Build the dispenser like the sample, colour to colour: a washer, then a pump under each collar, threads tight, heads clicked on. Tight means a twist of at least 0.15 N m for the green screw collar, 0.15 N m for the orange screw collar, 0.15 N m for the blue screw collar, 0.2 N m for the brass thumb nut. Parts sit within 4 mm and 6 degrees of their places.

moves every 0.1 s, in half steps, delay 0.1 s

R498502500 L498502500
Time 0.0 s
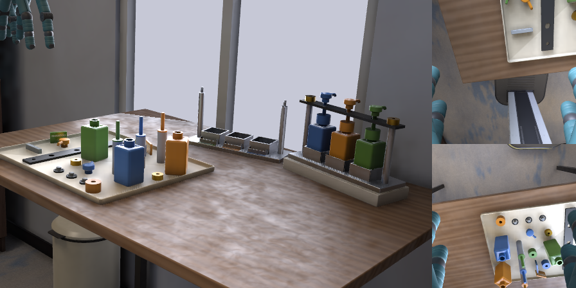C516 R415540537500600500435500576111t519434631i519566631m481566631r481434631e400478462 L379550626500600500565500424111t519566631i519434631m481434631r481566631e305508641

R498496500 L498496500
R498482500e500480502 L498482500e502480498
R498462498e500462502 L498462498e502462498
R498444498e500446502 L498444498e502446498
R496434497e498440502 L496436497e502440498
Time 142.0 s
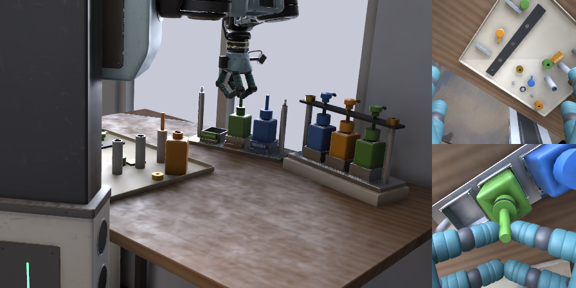C516 R519589653501600499552498415005t519490610i519511610m481507609r481493609e534519580 L412533631500600500600500491111t519566631i519434631m481434631r481566631e348491589

Rt500458523i500541523m500545524r500455524
Rt500450513i500547516m500549516r500450516
R501500496i500539504m500541504r500459504
Rt500483498
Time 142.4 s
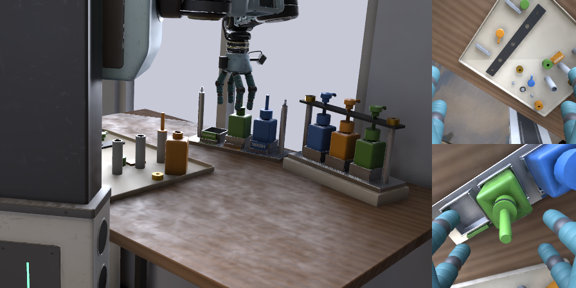C516 R519590653501600499552498415099t519440632i519555633m481555633r481445633e534519580 L412533631500600500600500491111t519566631i519434631m481434631r481566631e348491589

Rt500494499r500489498
Ri500504499
R499498496500498500500t500505500i500494500m500494500r500506500
R492486487500492500500t500512500i500488500m500488500r500512500
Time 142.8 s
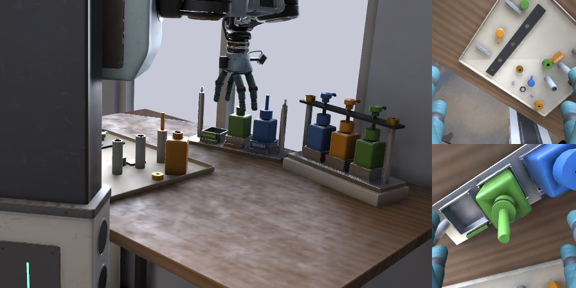C516 R519590653501600499553498415108t519438631i519562631m481562631r481438632e534519580 L412533631500600500600500491111t519566631i519434631m481434631r481566631e348491589

R482472471500480500500t500512500i500488500m500488500r500512500e523474485
R465466442500458500500t500511500i500489500m500489500r500511500
R447470413500434502500t500511500i500489500m500489500r500511500
R432482390500416502500t500511500i500489500m500489500r500511500
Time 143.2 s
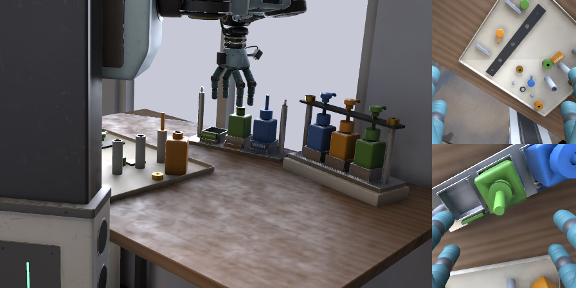C516 R515585647501600499567499426082t519451631i519550631m481550631r481450632e540514576 L412533631500600500600500491111t519566631i519434631m481434631r481566631e348490589

R426492381500408502500t500511500i500489500m500489500r500511500
R426502379500408502500t500511500i500489500m500489500r500511500
R429514384500412502500t500511500i500489500m500489500r500511500
R442524404498428502500t500512500i500488500m500489500r500511500
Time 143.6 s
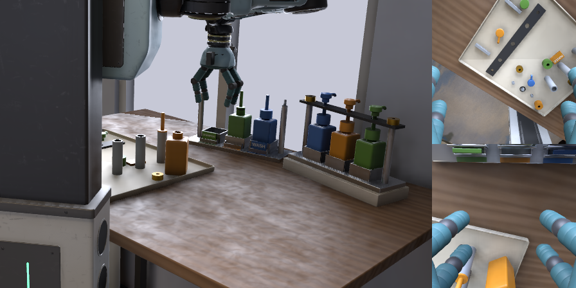C516 R504585628501600501594499466056t519465631i519537631m481537632r481463632e549513568 L412533631500600500600500491111t519566631i519434631m481434631r481566631e348490589

R457530428498446502500t500512500i500488500m500488500r500512500
R474524457498468502500t500506500i500489500m500489500r500511500
Rt500505500i500494500m500494500r500506500
Rt500502499i500498499m500497499r500503499
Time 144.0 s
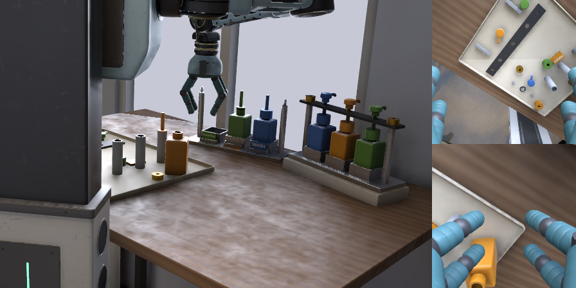C516 R498588620500600500599500489033t519475632i519525631m481525632r481475632e550514567 L412533631500600500600500491111t519566631i519434631m481434631r481566631e348490589

Rt500507498i500493498m500493498r500507498
Rt500501500i500498500m500498500r500502500
Rm500499500r500501500
R498498498e497492506 L498496498
R498486498e497478504 L498486498e504486503
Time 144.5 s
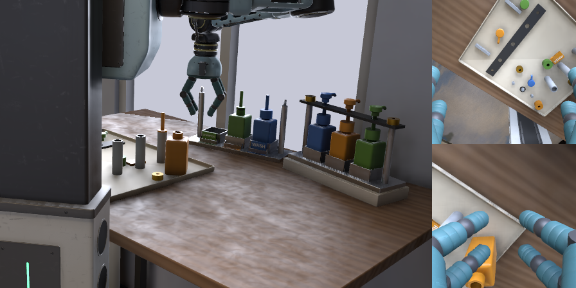C516 R498588619500600500599500490028t519478631i519522631m481522631r481478631e550514567 L412533631500600500600500491111t519566631i519434631m481434631r481566631e348490589

R500468498e498462502 L498468498e504468503
R500448498e500448502 L501450496e504452503
R500434498e500438500 L501434496e504440501
R498432498e500436500 L501432496e506438501
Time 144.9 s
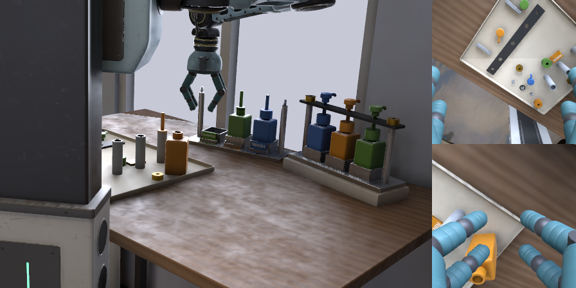C516 R498583619500600500599500490029t519477631i519523631m481522631r481478631e550507567 L412527631500600500600500491111t519566631i519434631m481434631r481566631e349484589

R498440498e500440502 L498438498e504440501
R500444498e498442502 L498444498e504442501
R500446498e498446502 L498446498e504444503
R500448498e498444502 L498448498e502444502
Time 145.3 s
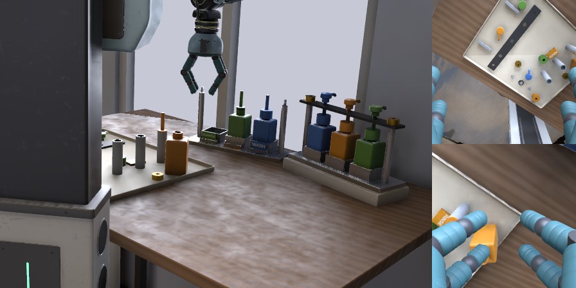C516 R498573619500600500599500490029t519477631i519523631m481522631r481478631e550498566 L412517631500600500600500491111t519566631i519434631m481434631r481566631e349475589

R498456498e497446504 L500456498e502446502
hold
R498488498
L498498498
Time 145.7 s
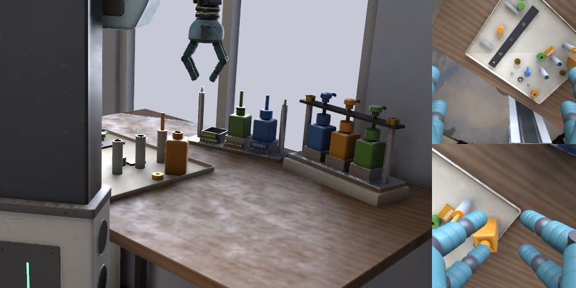C516 R498566619500600500599500490029t519477631i519523631m481522631r481478631e550491567 L412511631500600500600500491111t519566631i519434631m481434631r481566631e349468589

hold
hold
hold
hold
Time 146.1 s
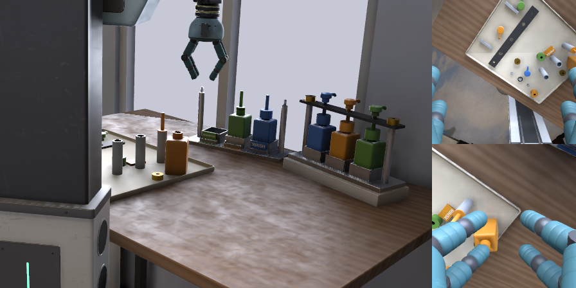C516 R498566619500600500599500490029t519477631i519523631m481522631r481478631e550491567 L412510631500600500600500491111t519566631i519434631m481434631r481566631e348468589

B504507500
B510520500
B518535501
B523545501
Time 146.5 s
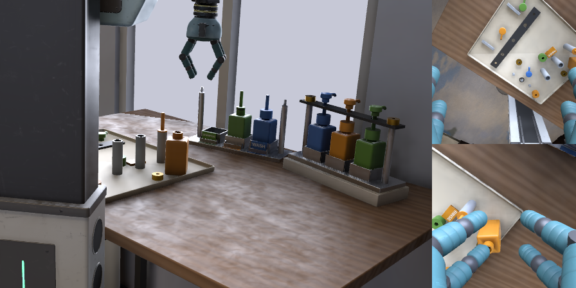C516 R493566623499600500599501490029t519477631i519523631m481522631r481478631e543491571 L407510634499600500600501491111t519566631i519434631m481434631r481566631e342468593

B526550502
B524548501
B520540501
B513526501
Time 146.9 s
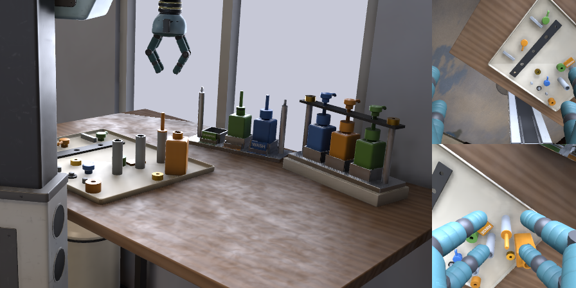C516 R471566636501600500600499490029t519477631i519523631m481522631r481478631e525491583 L384511648501600499600499492111t519566631i519434631m481434631r481566631e323468604

B506511501
L514498490
hold
hold
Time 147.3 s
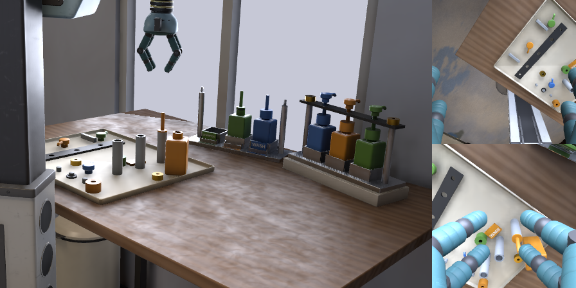C516 R470566637500600500600500490029t519477631i519523631m481522631r481478631e522491584 L384510647500600500600500492111t519566631i519434631m481434631r481566631e321468606

hold
hold
hold
hold
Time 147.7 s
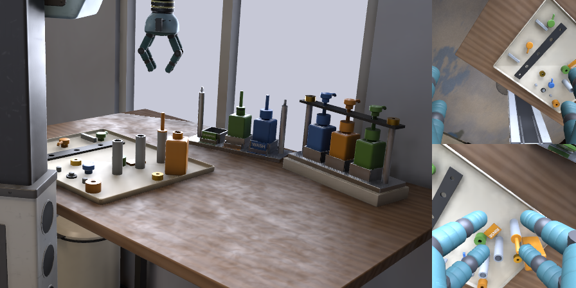C516 R469566637500600500600500491029t519477631i519523631m481522631r481478631e522491585 L383511648500600500600500492111t519566631i519434631m481434631r481566631e320468606

hold
hold
hold
hold
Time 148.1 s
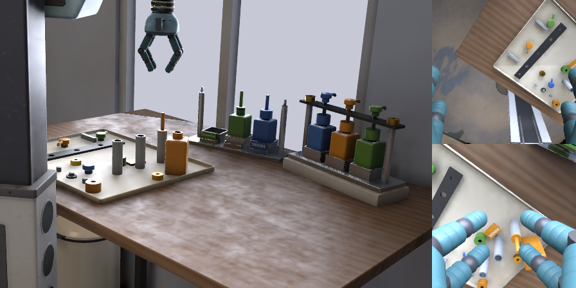C516 R470566637500600500600500490029t519477631i519523631m481522631r481478631e522491585 L384510648500600500600500492111t519566631i519434631m481434631r481566631e320468606

R494502499
R476510498500492500500
R452524495500482500500
R429548475500462500500
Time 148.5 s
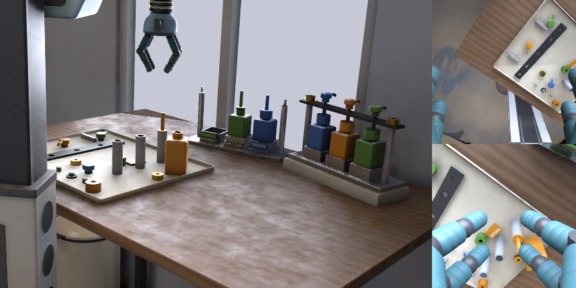C516 R467567637500600500600500494029t519477631i519523631m481522631r481478631e521492586 L384510648500600500600500492111t519566631i519434631m481434631r481566631e320468606

R414572452500446500500
R414588428500432500500
R421598411500426500500
R435602401500422502500
